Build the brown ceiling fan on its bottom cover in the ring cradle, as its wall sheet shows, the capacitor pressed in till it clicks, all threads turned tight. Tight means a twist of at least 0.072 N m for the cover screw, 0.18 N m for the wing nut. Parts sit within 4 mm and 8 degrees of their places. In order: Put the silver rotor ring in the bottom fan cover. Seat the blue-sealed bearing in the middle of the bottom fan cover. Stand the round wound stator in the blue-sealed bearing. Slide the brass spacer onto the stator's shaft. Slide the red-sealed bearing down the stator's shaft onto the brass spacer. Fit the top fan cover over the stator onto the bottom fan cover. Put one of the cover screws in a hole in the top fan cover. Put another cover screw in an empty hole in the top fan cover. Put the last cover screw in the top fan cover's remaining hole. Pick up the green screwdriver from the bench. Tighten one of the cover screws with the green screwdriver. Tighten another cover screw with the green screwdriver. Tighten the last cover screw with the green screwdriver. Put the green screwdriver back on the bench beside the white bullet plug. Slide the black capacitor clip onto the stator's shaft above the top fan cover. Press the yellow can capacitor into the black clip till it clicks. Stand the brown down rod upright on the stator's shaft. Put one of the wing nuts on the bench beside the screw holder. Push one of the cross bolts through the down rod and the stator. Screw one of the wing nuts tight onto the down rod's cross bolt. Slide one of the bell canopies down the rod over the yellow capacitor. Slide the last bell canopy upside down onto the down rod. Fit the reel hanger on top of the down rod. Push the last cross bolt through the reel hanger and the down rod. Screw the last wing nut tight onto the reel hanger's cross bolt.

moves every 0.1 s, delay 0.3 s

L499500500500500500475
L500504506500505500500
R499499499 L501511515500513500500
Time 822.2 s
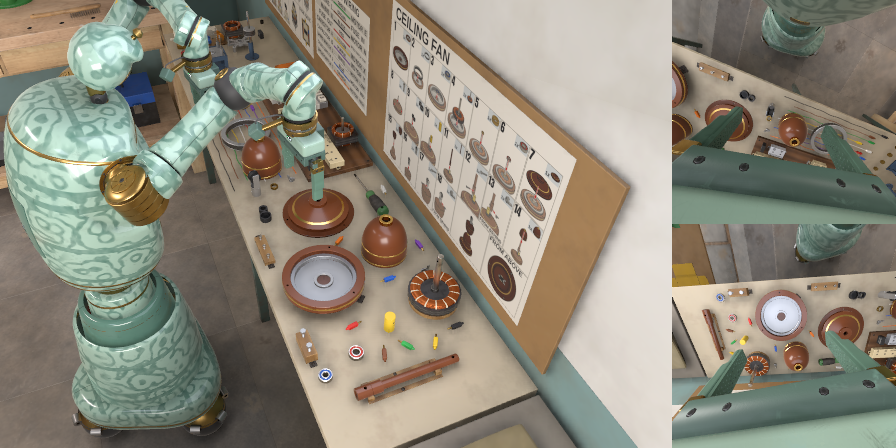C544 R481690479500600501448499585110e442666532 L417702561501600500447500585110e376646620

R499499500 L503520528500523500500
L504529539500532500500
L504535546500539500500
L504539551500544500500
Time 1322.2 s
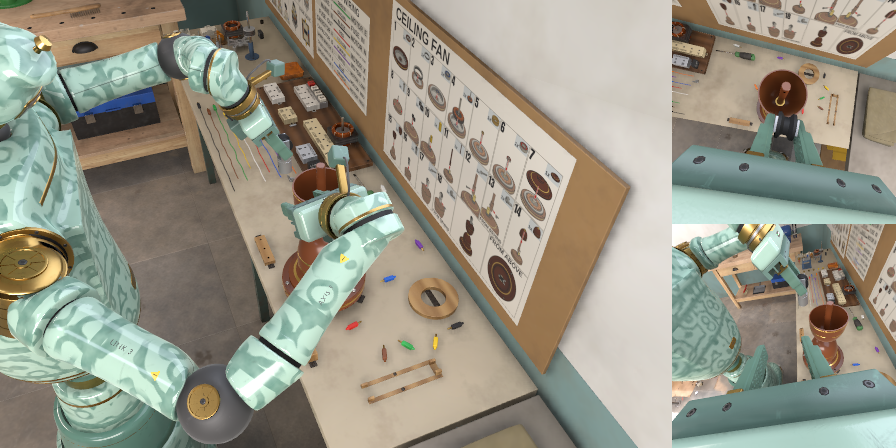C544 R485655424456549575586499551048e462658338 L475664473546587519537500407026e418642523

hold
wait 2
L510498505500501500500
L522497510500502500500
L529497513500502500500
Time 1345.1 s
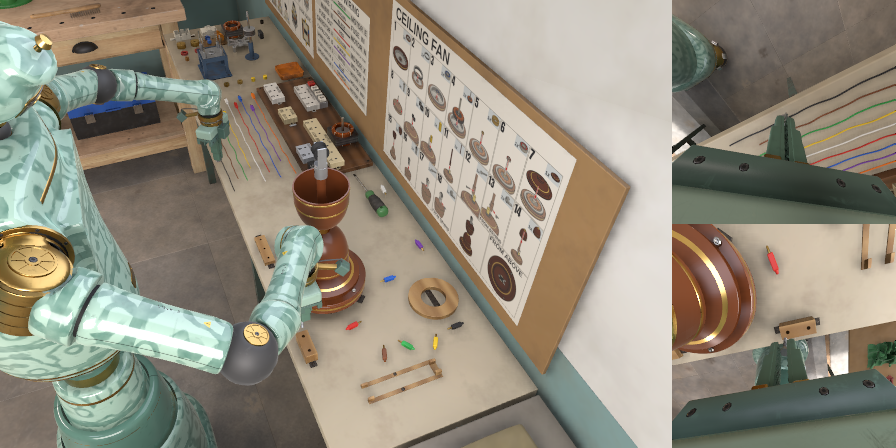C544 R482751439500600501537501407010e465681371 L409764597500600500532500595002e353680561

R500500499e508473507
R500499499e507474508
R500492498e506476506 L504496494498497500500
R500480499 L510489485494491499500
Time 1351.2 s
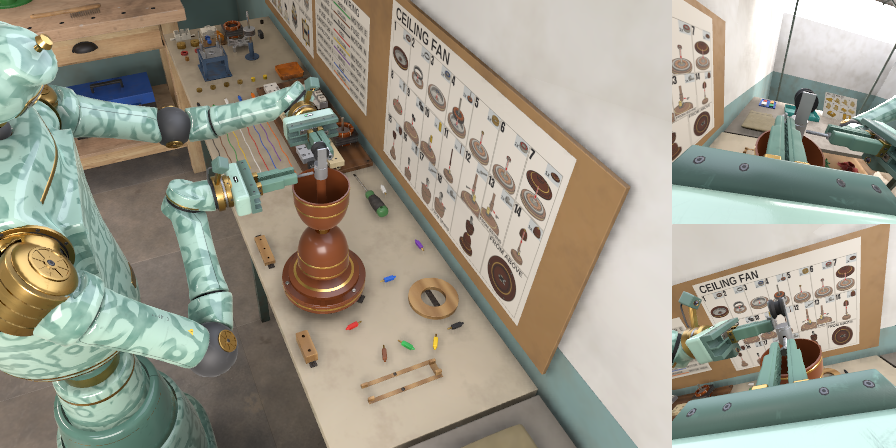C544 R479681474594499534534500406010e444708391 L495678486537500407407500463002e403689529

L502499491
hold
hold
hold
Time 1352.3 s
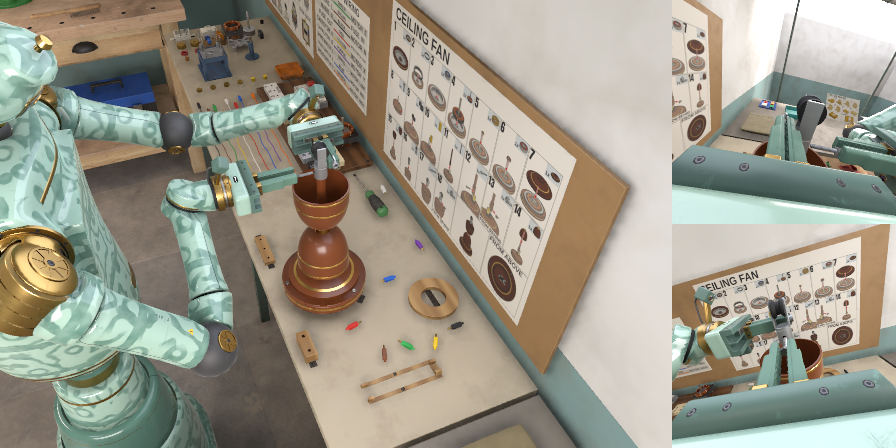C544 R479681474594499534534500406010e444708391 L497678480537500407407500463002e406690525

R504499502e505495500
R504499502
R505500501
R505500501
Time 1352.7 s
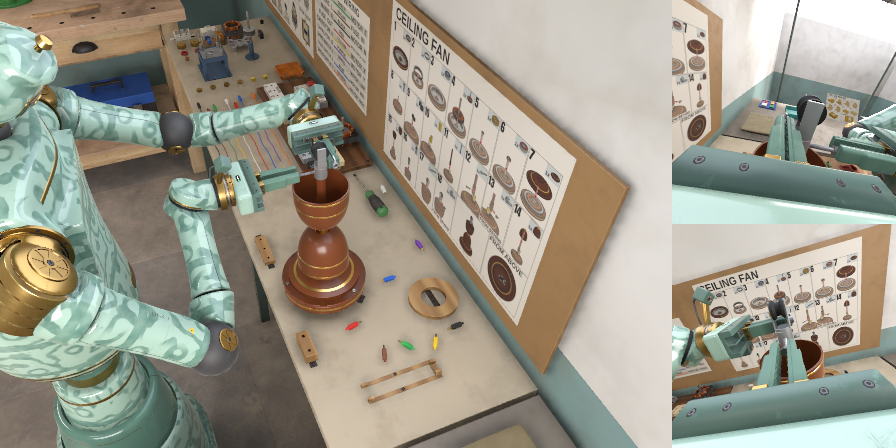C544 R481681475594499534534500406010e445708391 L497678480537500407407500463002e406690525

R505499501
R505499501
R504500502
R504500502
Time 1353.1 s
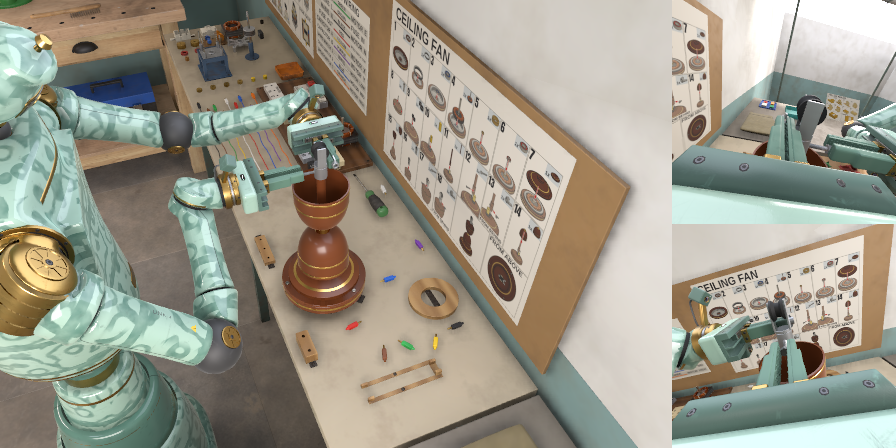C544 R483681475594499534534500406010e447706391 L497678480537500407407500463002e406690525

R504500502
R505500501
R505499501
R505500502
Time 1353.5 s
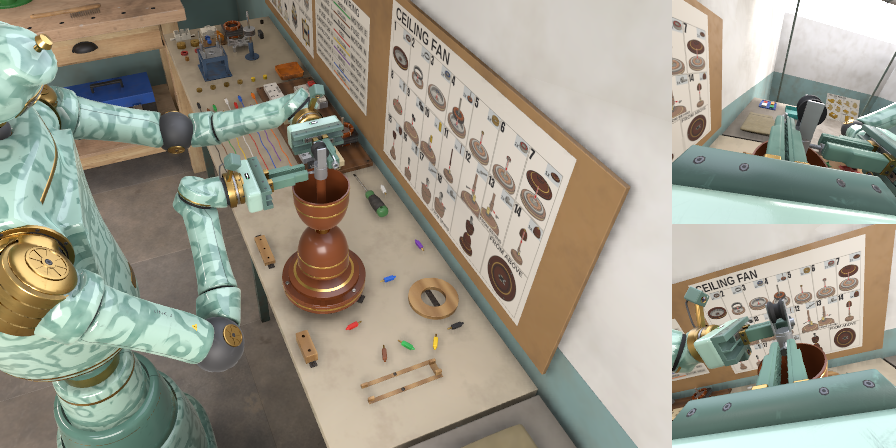C544 R485681476594499534534500406010e447705391 L497678480537500407407500463002e406690525

R505500502
R504500502
R505500501
R505500501
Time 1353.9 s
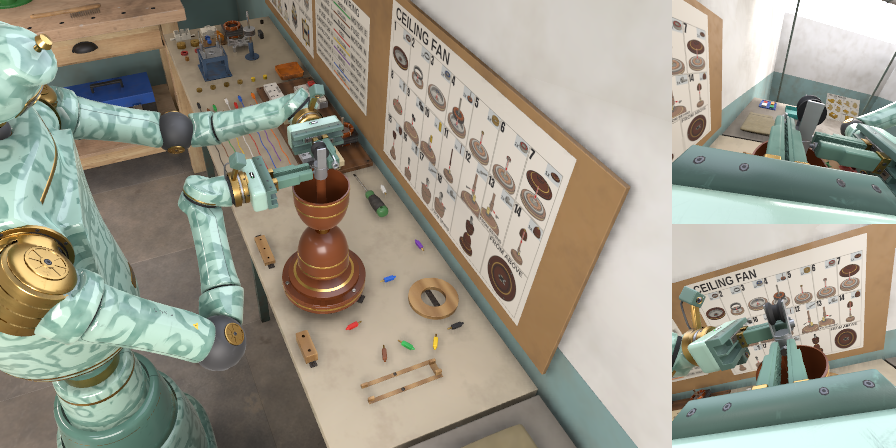C544 R487681477594499534534500406010e449704391 L497678480537500407407500463002e406690525

R505500501
R499500500
hold
hold
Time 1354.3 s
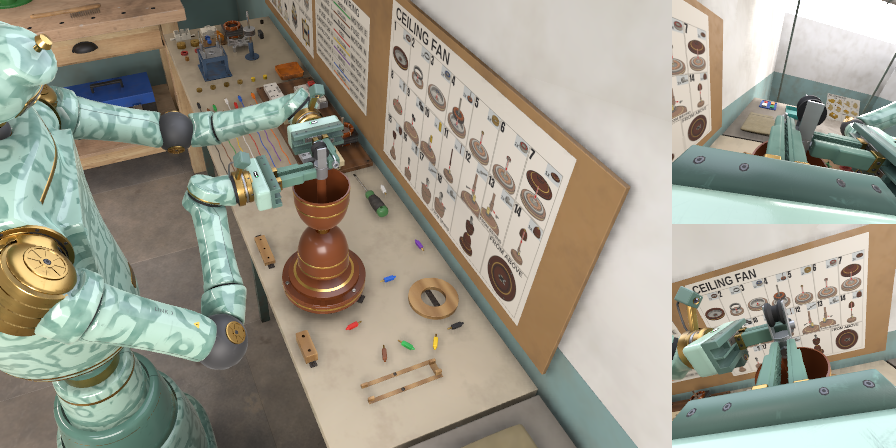C544 R489681477594499534534500406010e449703391 L498678480538500407407500462002e406690525

hold
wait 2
L497499510
L493500521
L486503528
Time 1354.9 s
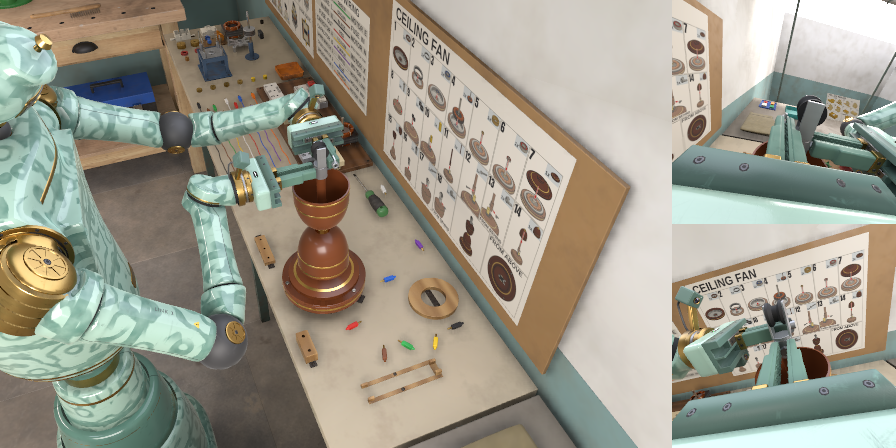C544 R489681477594499534534500406010e449703391 L497678480538500407407500462002e406690525

R499500500500499500500 L480507526
R499500499500494500500 L478509519
R498500498500489500500 L480510512
R499500497500484500500 L484508506
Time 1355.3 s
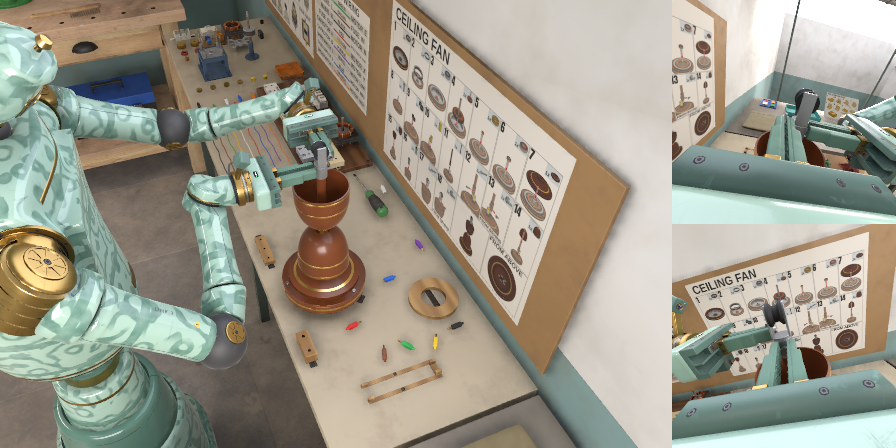C544 R489681477594499535535500406010e449703391 L492679489538500407407500462002e401691530

R500501497500480500500 L488506504
R501501497500478500500 L493504502
R501501498500477500500
R502501498499477500500
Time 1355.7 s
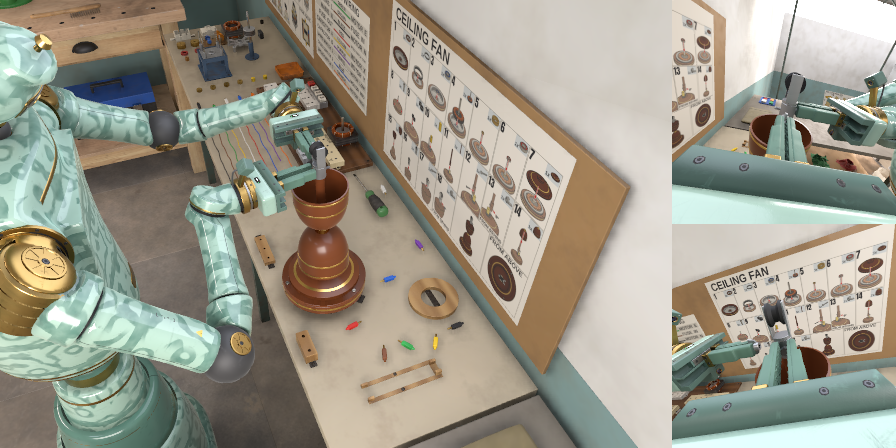C544 R488681477587498550550500413010e453700383 L486682493538500407407500462002e395695533

R502501498499477500500
R501501499500477500500
R501501499500477501500
R502501499499478501500
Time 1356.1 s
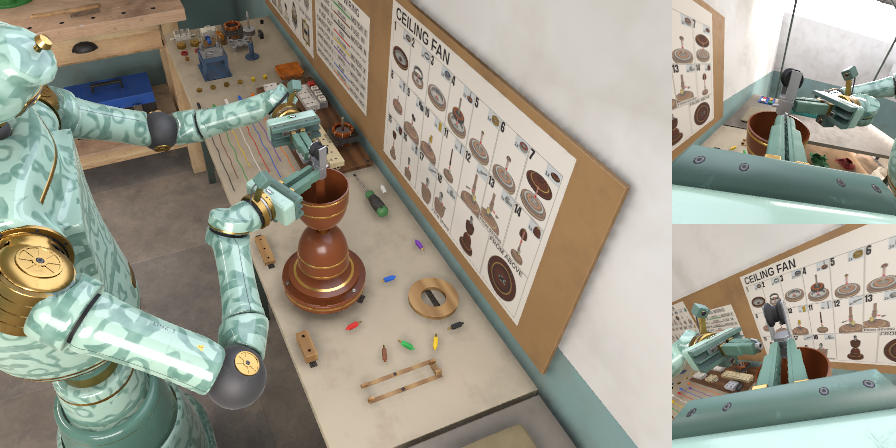C544 R489681476567498575575500433010e461689366 L485683493537500407407500463002e394696534

R502501498499478500500
R501501499499477500500
R502501499499477500500
R502502499499478500500
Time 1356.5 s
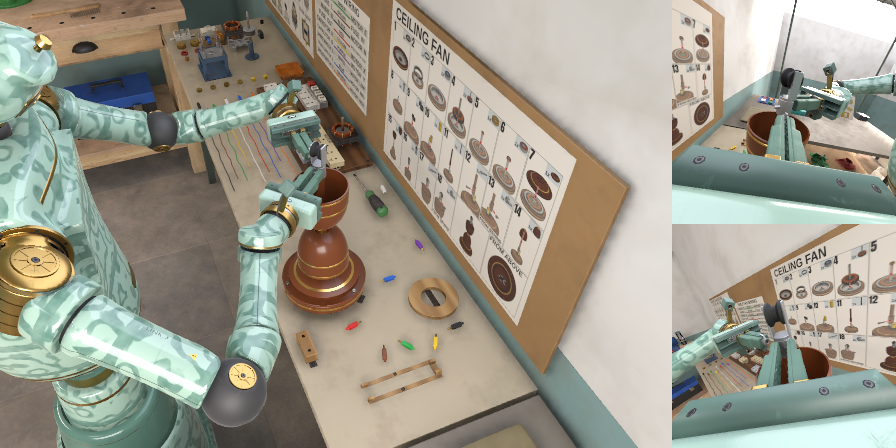C544 R490681475540498592592500460010e462680355 L485683493537500407407500463002e394696534

R502502500500478500500
R502502500500478500500
R502502500499477500500
R502502501499478499500
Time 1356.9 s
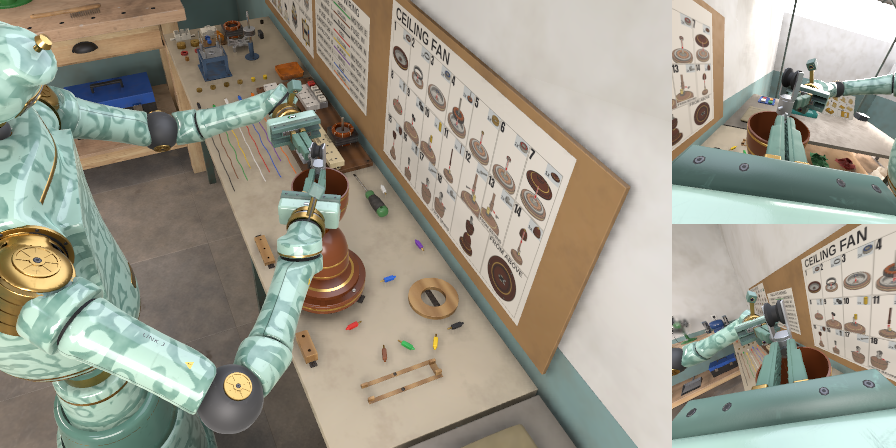C544 R491681475509499600600500491010e461681352 L485683493537500407407500463002e394696534

R502502502499479499500
R501502502499482500500
R501502501499485500500
R501502501499489499500
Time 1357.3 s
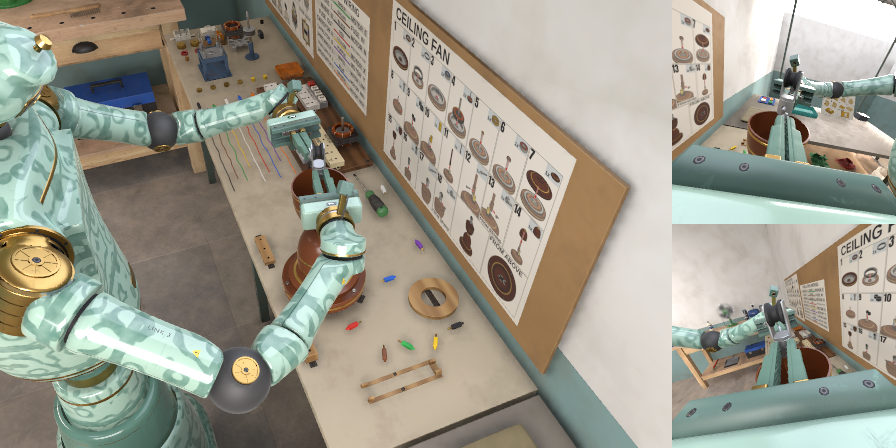C544 R492681475478498597597500522010e463682360 L485683493538500407407500462002e394696534

R500502501499492499500
hold
R499502501500498500500
hold
